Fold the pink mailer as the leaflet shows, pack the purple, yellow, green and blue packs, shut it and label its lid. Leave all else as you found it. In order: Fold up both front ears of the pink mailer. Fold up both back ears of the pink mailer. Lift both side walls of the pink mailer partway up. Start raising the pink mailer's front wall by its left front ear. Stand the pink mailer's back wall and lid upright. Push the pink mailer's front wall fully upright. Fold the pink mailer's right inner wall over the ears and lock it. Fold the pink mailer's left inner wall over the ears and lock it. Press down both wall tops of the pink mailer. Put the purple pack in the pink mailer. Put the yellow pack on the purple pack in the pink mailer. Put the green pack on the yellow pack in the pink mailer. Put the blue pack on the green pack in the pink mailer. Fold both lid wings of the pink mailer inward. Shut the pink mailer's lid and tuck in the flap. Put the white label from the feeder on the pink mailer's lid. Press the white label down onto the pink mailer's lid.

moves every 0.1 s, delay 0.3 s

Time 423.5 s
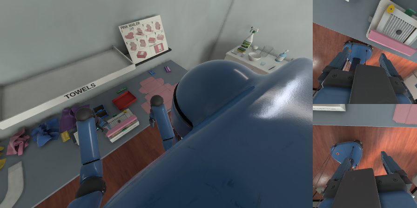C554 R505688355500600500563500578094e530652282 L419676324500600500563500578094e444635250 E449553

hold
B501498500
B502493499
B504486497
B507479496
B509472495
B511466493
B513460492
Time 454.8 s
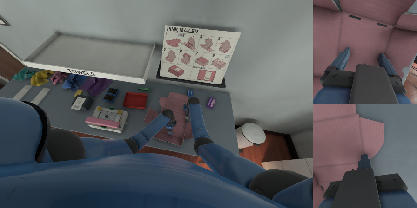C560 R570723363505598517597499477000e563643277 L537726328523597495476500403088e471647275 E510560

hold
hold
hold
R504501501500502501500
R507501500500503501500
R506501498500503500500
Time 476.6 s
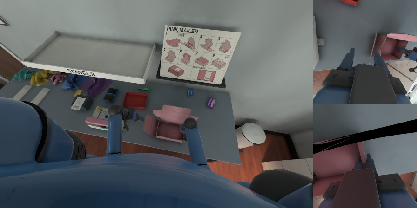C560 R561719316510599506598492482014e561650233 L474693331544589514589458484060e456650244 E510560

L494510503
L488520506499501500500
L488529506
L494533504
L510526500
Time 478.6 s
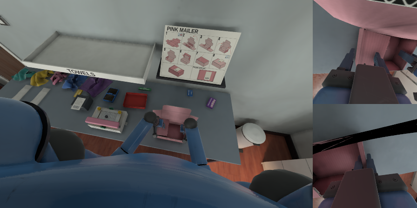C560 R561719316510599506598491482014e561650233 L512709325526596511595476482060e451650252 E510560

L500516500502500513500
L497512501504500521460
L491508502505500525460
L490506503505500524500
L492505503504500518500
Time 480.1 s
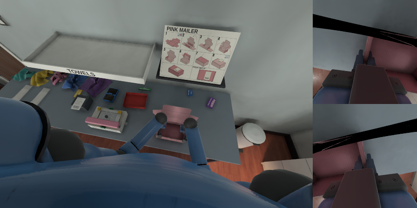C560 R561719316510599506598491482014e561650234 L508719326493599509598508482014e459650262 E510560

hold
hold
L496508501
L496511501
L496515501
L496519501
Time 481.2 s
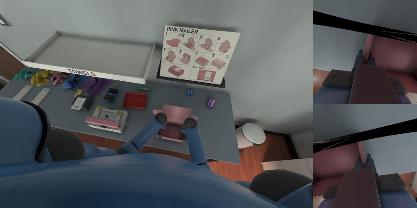C560 R561719317510599506598491482014e561651235 L508720327494599510598508481014e459650263 E510560

R501502499 L497509500
R501500497 L497504497
R500499494 L497501494
R500499491 L497500491
R500499489 L496500489
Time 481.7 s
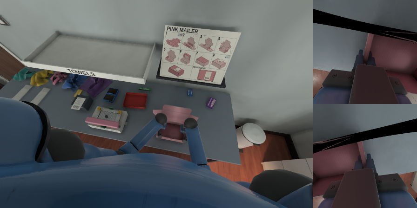C560 R561719316510599506598491482014e561650233 L508719325494599510598508481014e459650261 E510560

R499499490 L496500491
R499499494499499498514 L497501494500500503514
R500500498 L497501498
R501500500 L498501500
hold
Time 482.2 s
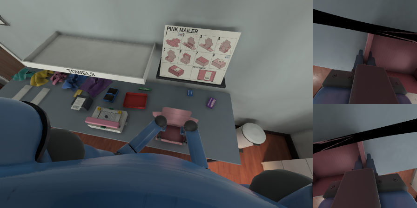C560 R560718311510599505598491482014e561650229 L507719321494599509598508481014e456651259 E510560

R501500499500500498500
hold
R500499500500500500500 L500499500500500500500
R498494500502500504500 L501493500500500496500
R498487500503501507500 L501485499500500493500
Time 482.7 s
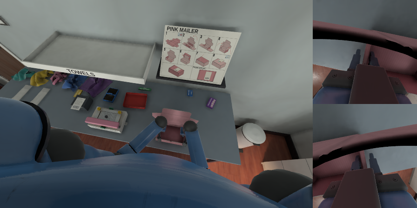C561 R560718310511599505598490482028e562650228 L507719320491599509598510482028e456651258 E510560

R499477499502501507500 L501475499500500493500
R501470499501500504500 L499470500499500495500
R506478499500500502500 L494477502499500498500
R511491498499500501500 L490491502498500500500
R508502499 L492503502
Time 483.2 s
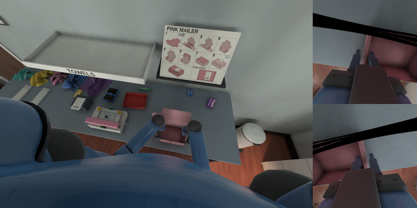C561 R560710310503600508598499481028e561650226 L507711320500600509598501482028e454651256 E510560

R503510500499500500500 L496510501
R501512500 L499512500
R501511500 L499512500
R501504500 L498505500
R501495500 L498497500
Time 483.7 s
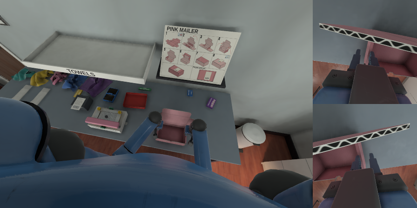C560 R563708310501600507598500482028e560650226 L504708321502600507598500481028e453651255 E510560

R501487501 L499489500
R501483499 L500484500
R500488498 L499489499
hold
L500499500
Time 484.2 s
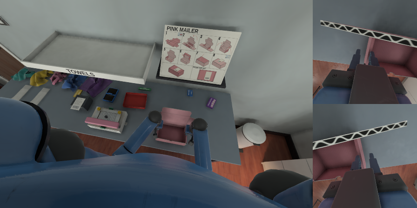C561 R563705309501600507598501482028e560650225 L504705320502600507598500482028e452651253 E510560

hold
hold
L500500500
R500500499
R500499498
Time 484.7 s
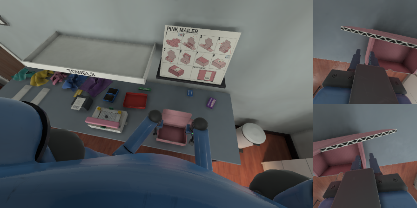C561 R563703310501600507598500482028e560650226 L504703321501600507598500482028e453651255 E510560

hold
hold
hold
R509500500501500499540 L500491501501500499500
R520499501502499498540 L501479501503500498500
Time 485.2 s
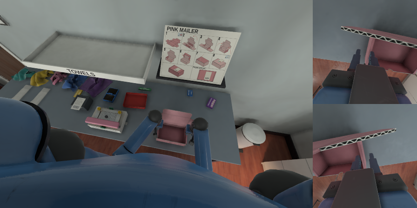C560 R563703309501600507598500482028e560650226 L504703321501600507598500482028e453651255 E510560

R535499504504498497540 L501465500505500497500
R548498509507498496540 L501454500506501495500
R554498517508499495540 L502455501505501495500
R555499526509500494534 L501464502504500497500
R551499537511502494500 L501479502503500498500
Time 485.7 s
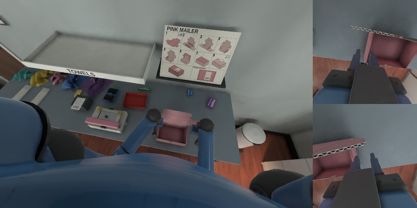C561 R575702311504599512599498483041e559650225 L504691321505599513598497481028e452651253 E510560

R546499546513504494500 L501491501
R540499551514505495500
R535499555515507495500
R531499558516509496500
R528499559517511496500
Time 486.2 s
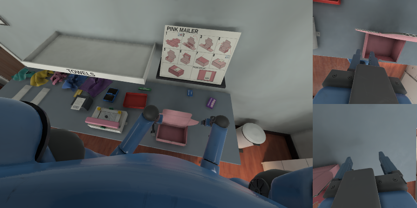C561 R602702329514594531597492479082e560651237 L505678321510598518598493480028e452650253 E510560

R526498557518512497500
R524498552518513497500
R519498539514511498500
R512498525510507499500
R505498512
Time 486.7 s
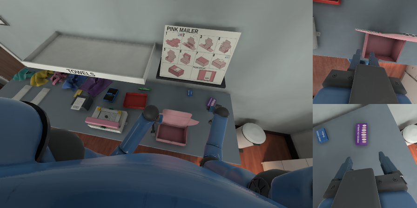C561 R619702360528580554591495459082e568649255 L505678321510598518598494480028e452651253 E510560

R501498504502501500500
hold
R499500500
hold
hold
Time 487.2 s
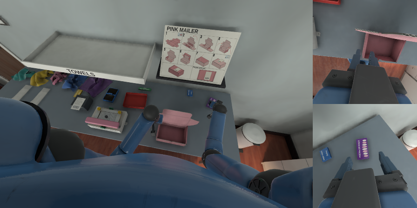C561 R624701370535572560586500450082e571647262 L505678322510598518598494480028e452651253 E510560

hold
L500499499
hold
hold
hold
R500502500 L500502500
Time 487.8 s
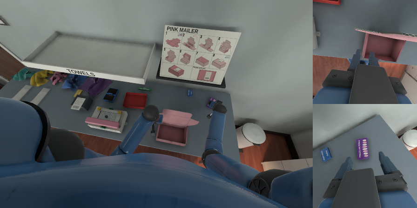C561 R623701370535572560587500450082e571647262 L505678321510598518598494480028e452651253 E510560

R500509500e500509500 L500509500e500509500
R500517500e500518499 L500517500e500518500
R500523500e500522499 L500523500e499522499
R500524500e500521500 L500524500e499521499
R500523500e500520500 L500523500e499520499
R500518500e500520499 L500518500e500520500
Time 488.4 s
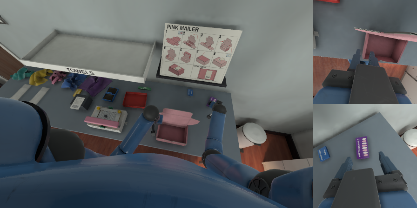C561 R623702370535572560587500450082e571647263 L505678321510598518598494480028e452651253 E510560

R500510500e499518499 L500510500e501517502
L500503500
hold
hold
hold
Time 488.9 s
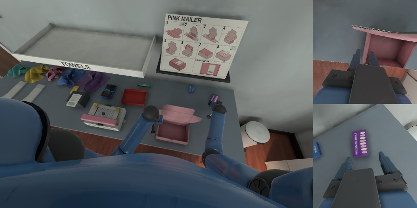C561 R623702370535572560587500450082e571647262 L505678321510598518598494480028e452651253 E510560

hold
R502500508
R504499518
R505499525
R505500526
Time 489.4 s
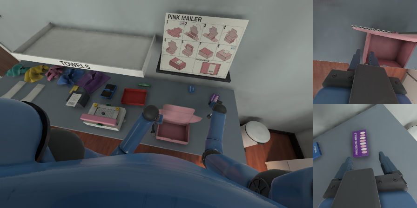C561 R624702370535572560587500450082e571647262 L505678321510598518598494480028e452651253 E510560

R503500518
R501499508
R500499502
hold
hold
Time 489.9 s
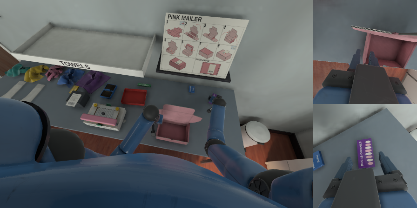C561 R626702381535572560586500450082e575642273 L505678321510598518598494480028e452650253 E510560

hold
R503504504500501500500
R506509509500502500500
R509514514500503500500
R510516516500503500500
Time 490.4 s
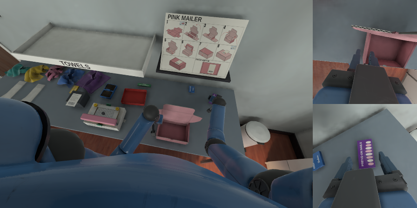C561 R626702382535572560586500450082e575642274 L505678321510598518598494480028e452651253 E510560

R508513512
R504508507500501500472
R502503503
R500500500
hold
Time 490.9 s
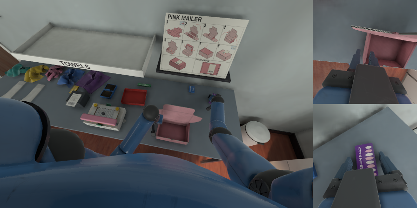C561 R630709389537572558584500446082e580635286 L505678321510598518598494480028e452650253 E510560

hold
hold
hold
hold
R500499499
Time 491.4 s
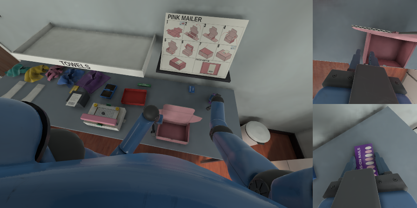C561 R631709389538572558584500446057e581633288 L505678321510598518598494480028e452651253 E510560

R498495496
R495491493
R492486489
R491482486
R492486488
R496492493
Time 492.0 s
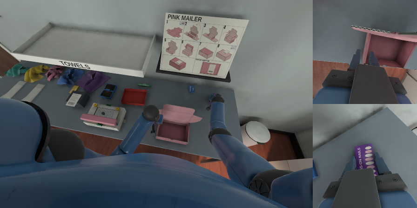C561 R629707388538572558584500446056e579636284 L505678321510598518598494480028e452651253 E510560

R499497498
hold
hold
R500499500
R499498499501499500500
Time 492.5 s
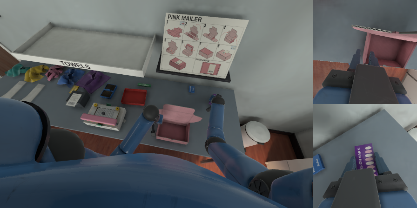C561 R626701383538572558584500446056e576641276 L505678321510598518598494480028e452651254 E510560

R496492495501496501500
R491483490502493502500
R483471482505487504500
R477461475507481505500
R473456471508477505500
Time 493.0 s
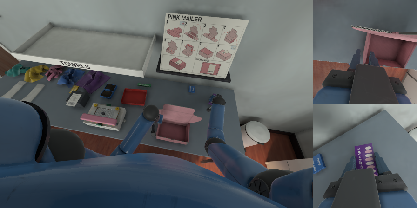C561 R626700382536572560585501448056e575642274 L505678321510598518598494480028e452650253 E510560

R470456469510475505500
R468458467512472504500
R467460465514470503500
R465461463517468502500
R463463462519467500500
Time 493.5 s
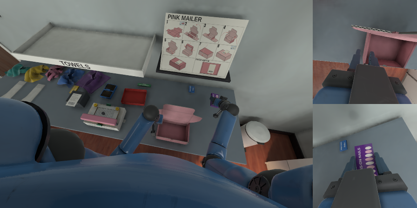C560 R613679368505565576597513482056e570649255 L505678322510598518598494480028e452651254 E510560

R463463461520468497500
R462463461519470496500
R462463463517474495500
R462463465515477493500
R460465467511480492500
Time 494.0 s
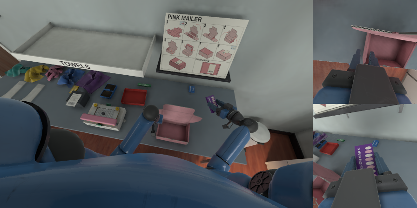C561 R594658347456539581589509544056e565650243 L505678321510598518598494480028e452651253 E510560

R458469468508483491500
R455479468504484490500
R452491469500485489500
R453509474496486489500
R456527479492488489500
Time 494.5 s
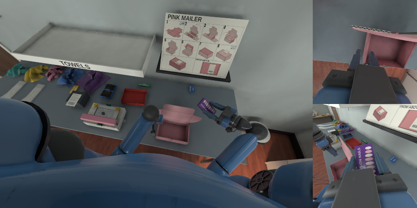C561 R572639328430529566564483575056e559651237 L505678321510598518598494480028e452651253 E510560

R462541485491490490500
R469550490491491491500
R475555494490492492500
R480557497490494493500
R483558499491495494500
